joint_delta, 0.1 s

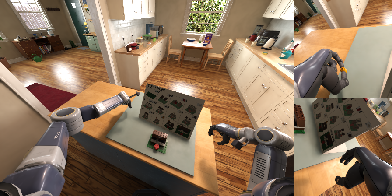R joints 91 28 -51 109 52 -96 -36, 380 -394 1014, 0 1 -100, 95 30 0, 40, tips 15 19 124, 24 74 125, 6 75 125, -10 40 66, -22 39 60. L joints 16 74 -99 45 52 -46 74, 719 136 939, 7 -18 -98, -93 -37 0, 3, tips 17 -33 106, 19 -59 108, 7 -44 63, -10 -41 57, -21 -41 51. Torso joints 685. Base. Camera 118 -2 1554, 75 -1 -66, -1 -100 0

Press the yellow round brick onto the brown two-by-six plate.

R500500500500500500500499t500500500i500501500m500500500r500500500l500500500 L499499500499501501499497t501487493i502514491m500499499r499499499l500500500
